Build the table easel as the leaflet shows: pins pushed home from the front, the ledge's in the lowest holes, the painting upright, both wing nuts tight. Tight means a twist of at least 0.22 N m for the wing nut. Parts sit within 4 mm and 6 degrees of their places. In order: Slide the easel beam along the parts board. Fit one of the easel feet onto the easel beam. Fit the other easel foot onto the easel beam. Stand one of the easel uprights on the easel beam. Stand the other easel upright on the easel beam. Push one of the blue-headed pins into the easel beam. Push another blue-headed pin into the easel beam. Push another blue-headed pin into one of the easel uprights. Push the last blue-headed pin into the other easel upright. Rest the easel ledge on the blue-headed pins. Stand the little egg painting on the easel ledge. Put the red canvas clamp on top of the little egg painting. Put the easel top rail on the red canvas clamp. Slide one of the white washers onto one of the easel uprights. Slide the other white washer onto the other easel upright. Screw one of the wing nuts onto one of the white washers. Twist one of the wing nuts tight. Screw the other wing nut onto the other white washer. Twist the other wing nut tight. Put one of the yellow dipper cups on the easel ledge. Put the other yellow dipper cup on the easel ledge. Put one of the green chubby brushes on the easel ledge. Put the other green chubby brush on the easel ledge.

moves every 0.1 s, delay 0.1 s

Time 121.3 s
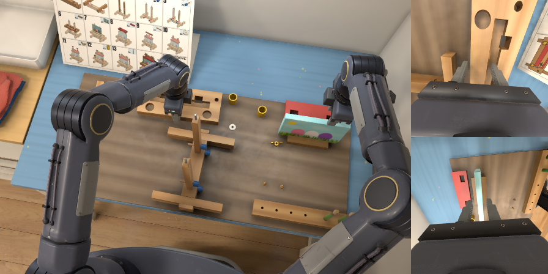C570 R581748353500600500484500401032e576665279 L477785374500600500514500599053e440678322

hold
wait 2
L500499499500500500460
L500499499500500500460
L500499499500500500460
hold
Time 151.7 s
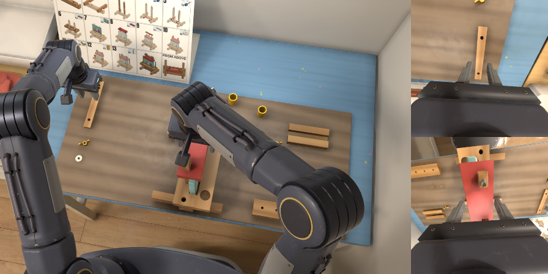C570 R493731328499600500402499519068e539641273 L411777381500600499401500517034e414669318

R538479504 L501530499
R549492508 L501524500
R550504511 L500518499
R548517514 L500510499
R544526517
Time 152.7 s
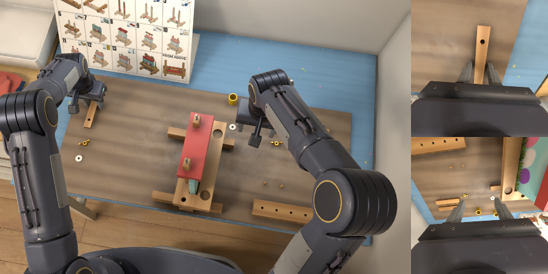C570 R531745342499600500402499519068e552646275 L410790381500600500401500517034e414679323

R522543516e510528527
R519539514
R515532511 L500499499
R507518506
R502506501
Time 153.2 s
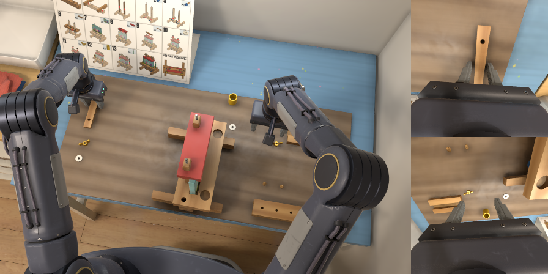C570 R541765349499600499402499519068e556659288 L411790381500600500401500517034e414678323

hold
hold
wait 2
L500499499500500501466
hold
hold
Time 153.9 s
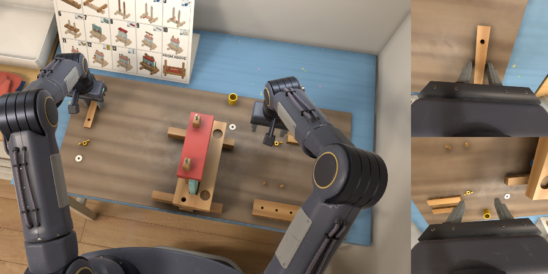C570 R541766350499600500402499519068e556660288 L410790381500600500401500517034e414679323

hold
hold
hold
hold
hold
hold
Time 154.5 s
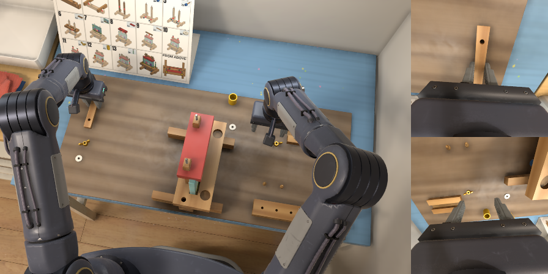C570 R541766350499600500402499519068e556660288 L410790381499600500401499517021e414679323

hold
L504491496
L512477491
L521465484
L528460478500501500500
L532460475
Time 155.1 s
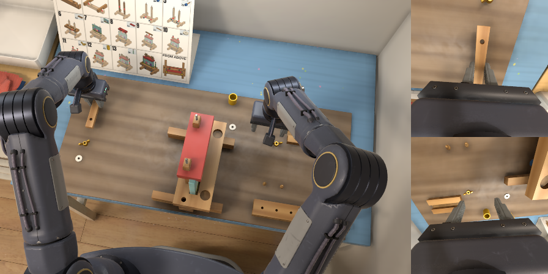C570 R541766350499600500402499519068e556660288 L415782378499600500402499517021e417671319

L535460474
L535461473
L535460473e517470472
L536460473
L536461473
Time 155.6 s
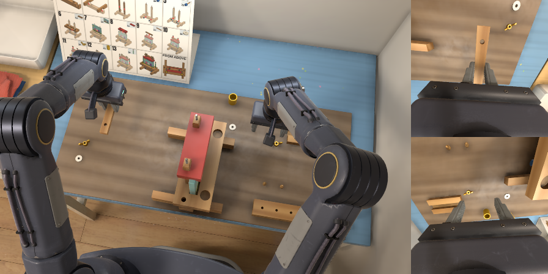C570 R541766350499600500402499519068e556660288 L433762365499600500402499518021e424652305

L536462472
L535462473
L535462473
L535462473500501500500
L536462471
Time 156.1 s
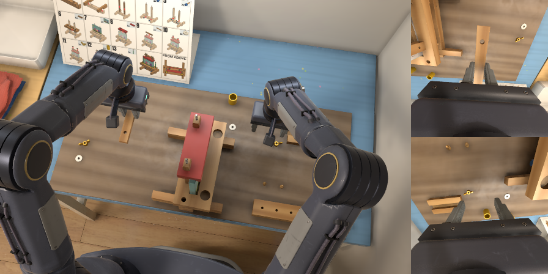C570 R541766350499600500402499519068e556660288 L451742351499600500402499518021e429640290

L535463472
L536462471
L535463471
L531466473
L527470476
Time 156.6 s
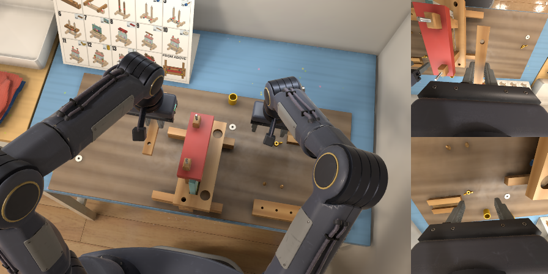C570 R541766350499600500402499519068e556660288 L470723337499600501402499519021e429634276

L519479483
L510490491
hold
hold
L499499499
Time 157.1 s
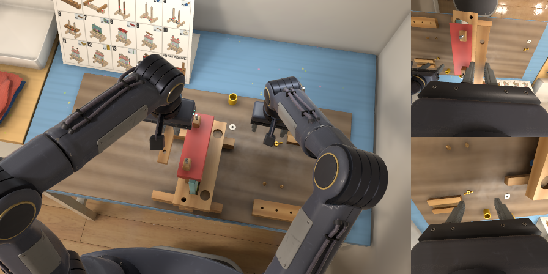C570 R541766350499600500402499519068e556660288 L479714330499600500402499519021e430633273

L506499497
L517499495
L526500494
L526500494
L520500495500501500500
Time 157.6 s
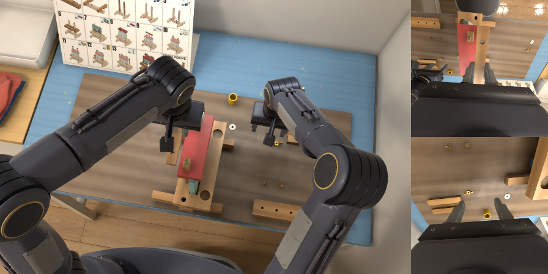C570 R541766350499600500402499519068e556660288 L485714329499600500402499519021e434633273

hold
L502499499
hold
L499503499
L499510499
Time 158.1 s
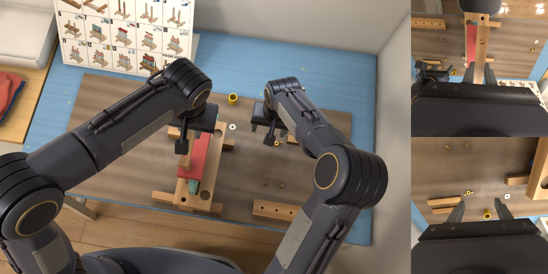C570 R541766350499600500402499519068e556660288 L490714328499600500402499520021e437634274

L499513499
L499512499
L499508499
hold
hold
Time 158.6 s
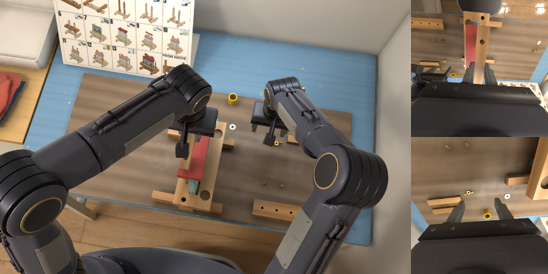C570 R541766350499600500402499519068e556660288 L490719328499600500402499520021e438634275

hold
L500504499
L499509499
L499513499
L499511499
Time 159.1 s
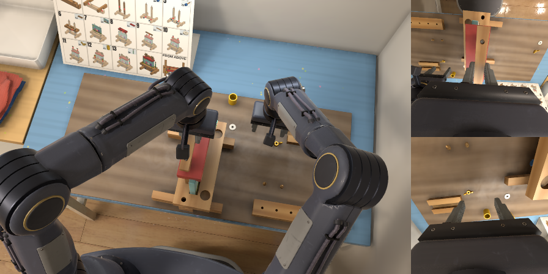C570 R541766350499600500402499519068e556660288 L490721328499600500402499520021e439635276

L499507499
hold
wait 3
L500500499500500500515
L500500499500500500511
hold
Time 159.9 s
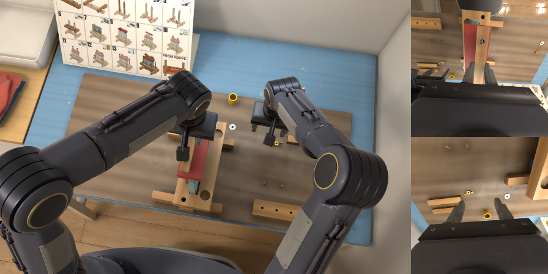C570 R541766350499600500402499519068e556660288 L490725328499600500402499520021e439635277

hold
hold
hold
L499496499
L499484499
L496473499
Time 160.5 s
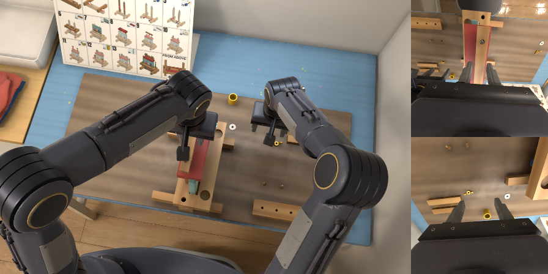C570 R541766350499600500402499519068e556660288 L490724328499600500402499520032e439635277

L482476501
L464488504
L452501506500499500500
L449509506
L449517505
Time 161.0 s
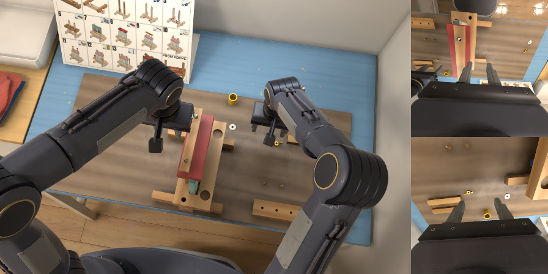C570 R541766350499600500402499519068e556660288 L475717330499600500402499519032e430633273

L451522505
L454527504
L455530504
L458533503500499500500
L459536503e498503510
